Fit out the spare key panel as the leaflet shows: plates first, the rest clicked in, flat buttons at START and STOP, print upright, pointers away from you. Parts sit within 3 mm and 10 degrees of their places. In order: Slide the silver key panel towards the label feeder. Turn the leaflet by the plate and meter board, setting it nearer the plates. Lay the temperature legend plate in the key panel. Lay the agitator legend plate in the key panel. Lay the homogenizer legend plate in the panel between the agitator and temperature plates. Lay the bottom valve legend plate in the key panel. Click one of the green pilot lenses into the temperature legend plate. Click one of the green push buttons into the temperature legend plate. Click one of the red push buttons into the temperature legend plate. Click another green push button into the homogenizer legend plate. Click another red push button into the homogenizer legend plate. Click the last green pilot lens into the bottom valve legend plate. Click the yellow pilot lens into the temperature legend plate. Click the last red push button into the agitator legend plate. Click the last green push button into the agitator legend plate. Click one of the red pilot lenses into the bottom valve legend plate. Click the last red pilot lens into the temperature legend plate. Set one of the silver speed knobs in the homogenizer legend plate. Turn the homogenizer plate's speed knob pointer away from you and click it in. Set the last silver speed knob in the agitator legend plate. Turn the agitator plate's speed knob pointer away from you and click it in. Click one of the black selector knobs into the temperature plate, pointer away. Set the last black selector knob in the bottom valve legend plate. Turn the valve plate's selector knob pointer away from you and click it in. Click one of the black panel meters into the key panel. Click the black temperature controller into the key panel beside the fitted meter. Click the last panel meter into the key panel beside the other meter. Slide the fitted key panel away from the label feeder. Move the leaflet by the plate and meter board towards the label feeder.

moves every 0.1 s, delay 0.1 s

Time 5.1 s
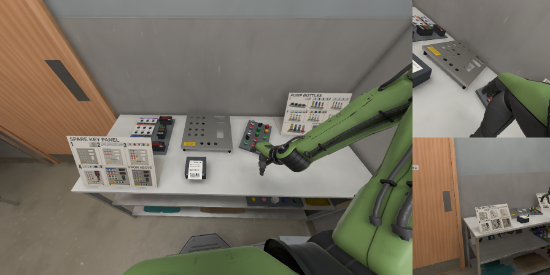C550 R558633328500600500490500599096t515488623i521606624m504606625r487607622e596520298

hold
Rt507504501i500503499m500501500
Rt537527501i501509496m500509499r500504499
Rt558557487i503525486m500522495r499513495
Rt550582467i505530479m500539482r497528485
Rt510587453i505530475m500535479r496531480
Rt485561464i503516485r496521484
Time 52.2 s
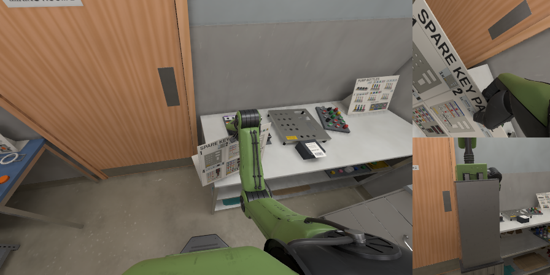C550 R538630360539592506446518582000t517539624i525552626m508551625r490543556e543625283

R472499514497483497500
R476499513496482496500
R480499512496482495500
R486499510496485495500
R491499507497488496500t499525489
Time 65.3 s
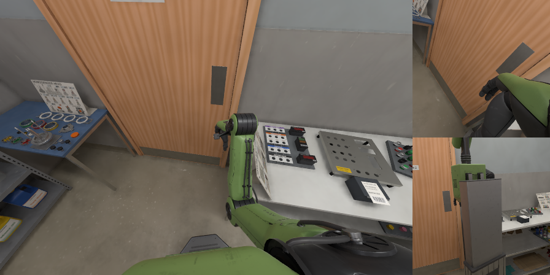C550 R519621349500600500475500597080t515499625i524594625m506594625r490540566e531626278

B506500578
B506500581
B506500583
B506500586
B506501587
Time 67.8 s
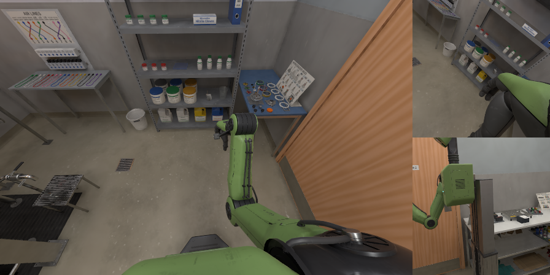C550 R519621349500600500475500597080t515499625i524594625m506594625r490540566e530626278

B501500519
R501500499 B501500513
R501500500500501500500
B499500502
B494500500
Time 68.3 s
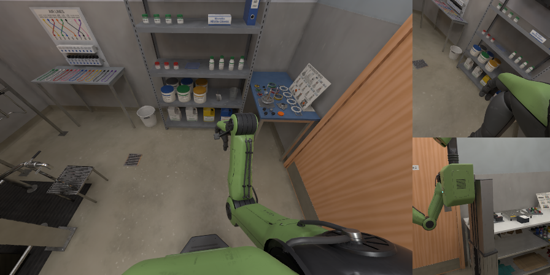C550 R519621349500600500475500597080t515499625i524594625m506594625r490540566e531626278

B486500499
B478500499
R500498496 B472500499
B466500499
B459500499
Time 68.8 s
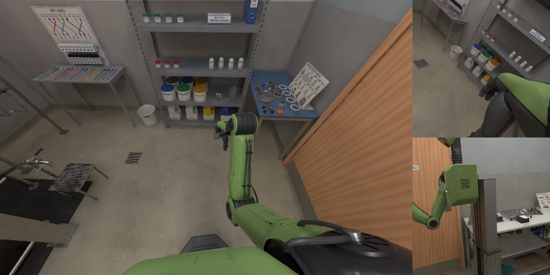C550 R519621349500600500476500597080t515499625i524594625m506594625r490540566e531626278

B453500500
B448500500
B443500500
B439500499
B435500499
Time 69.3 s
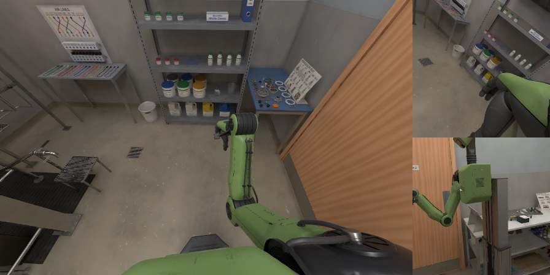C550 R519621349500600500476500597080t515499625i524594625m506594625r490540566e531626278

B432500499
B429500500
B427500500
B426500499
B426500499
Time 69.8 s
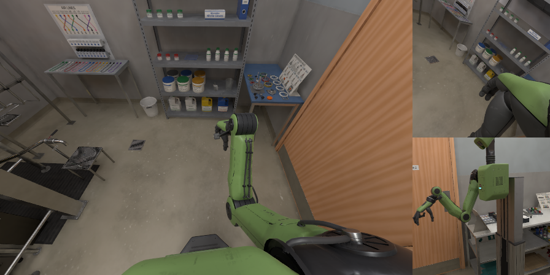C550 R519621349500600500476500597080t515499625i524594625m506594625r490540566e531626278

B425500499
B426500500
B428500500
B430500499
B432500499
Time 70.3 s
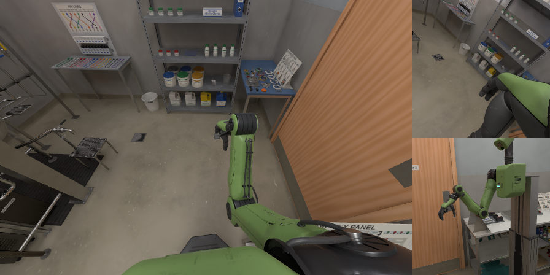C550 R519621349500600500476500597080t515499625i524594625m506594625r490540566e531626278

B436500499
B440500500
B444500500
B449500500
B455500500
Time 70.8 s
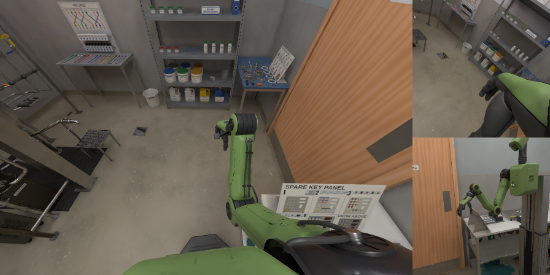C550 R519621349500600500476500597080t515499625i524594625m506594625r490540566e531626276

B461500499
B468500499
B474500500
B481500500
B487500500
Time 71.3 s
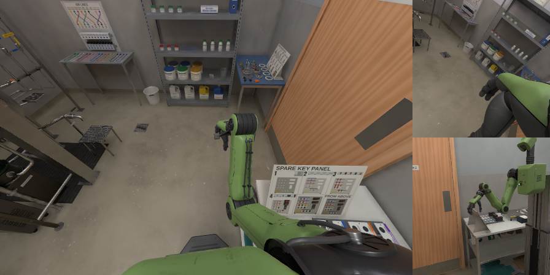C550 R519621349500600500476500597080t515499625i524594625m506594625r490540566e531626278

hold
B499500495
B501500483
B500500469
R501500499 B500500456
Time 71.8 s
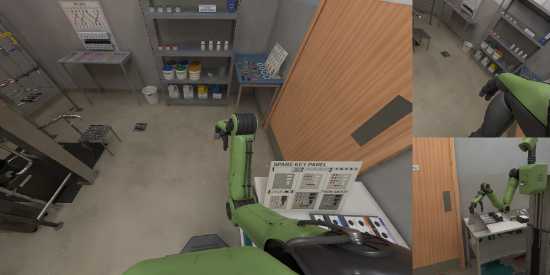C550 R519621349500600500476500597080t515499625i524594625m506594625r490540566e531626278

B500500445
R501499498 B500500435
R501500500 B500500428
B500500424
B500500423
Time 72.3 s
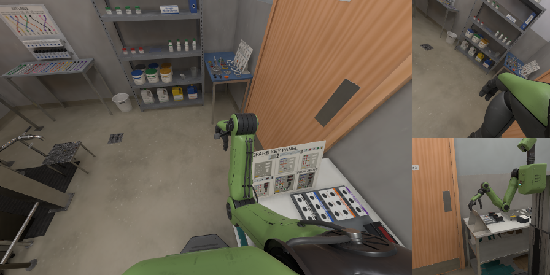C550 R519621349500600500476500597080t515499625i524594625m506594625r490540566e533626277

B500500423
B500500426
B500500431
B500500439
B500500449
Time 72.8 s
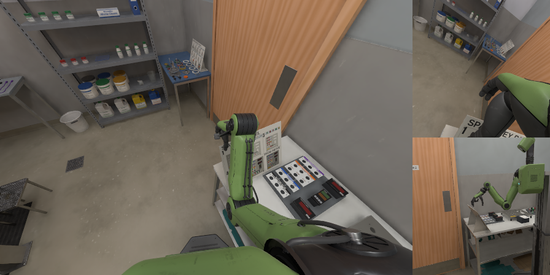C550 R519621349500600500476500597080t515499625i524594625m506594625r490540566e531626278

R499500500 B499500461
B499500473
B500500487
R499500500
hold
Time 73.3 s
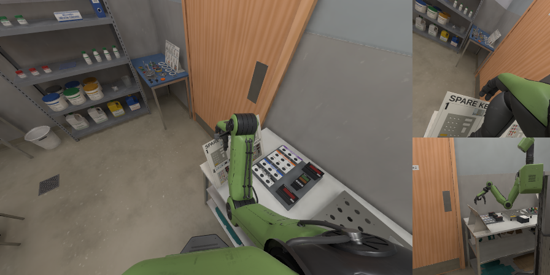C550 R519621349500600500476500597080t515499625i524594625m506594625r490540566e531626278

R499500501
hold
hold
hold
hold
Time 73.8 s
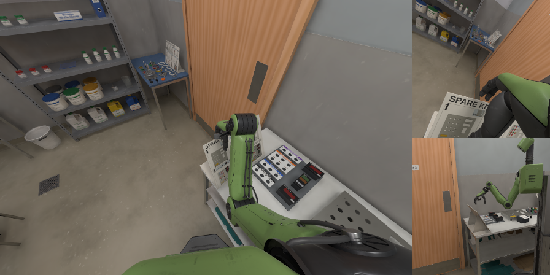C550 R519621349500600500476500597080t515499625i524594625m506594625r490540566e531626278

R510505505499504499500
R521510510499508498500
R532517514498511497500
R538522516498513496500
R542524518498515496500
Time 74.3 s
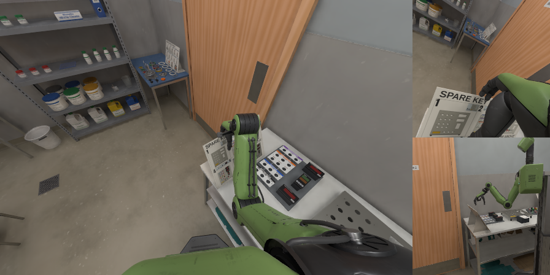C550 R527625352502600498485502599080t515499625i524594625m506594625r490540566e538627279

R544525519499516497500
R545525518499516497500
R547524517500516497500
R548522517500515497500
R548522516500515498500
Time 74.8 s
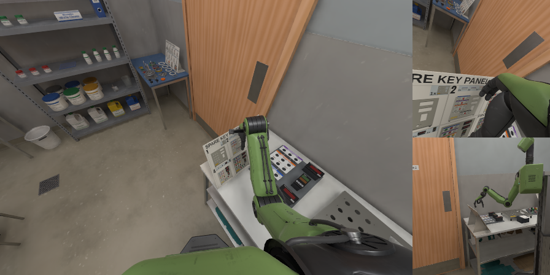C550 R552639362507600493517505598080t515499625i524594625m506594625r490540566e558625279

R548521514501516498500
R549521513501516499500
R550520512501516499500
R551519510501516499500
R551519508502515499500
